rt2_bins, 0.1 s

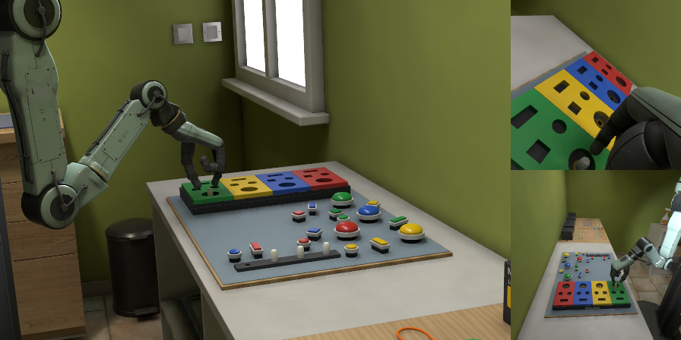R 383 287 86, 3 1 -100, 91 41 3, 12, tips 19 34 148, 20 78 150, 8 52 90, -13 48 79. Base. Camera 678 -1611 572, -9 97 -24, 100 8 -5

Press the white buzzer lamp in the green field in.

0 124 126 128 127 130 128 229 128 128 128 128 128 128 128 128 128 128 128 128 128 128 128
